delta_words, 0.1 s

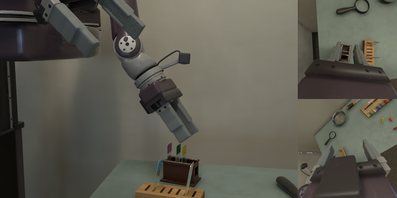R -50 -14 515, 68 69 -26, -55 24 -80, 94. L 81 183 752, 56 79 -25, -42 1 -91, 40. Camera 292, 0 15 99, 100 0 0

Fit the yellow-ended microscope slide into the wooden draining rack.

R right 0 tipaway 0 L down 7
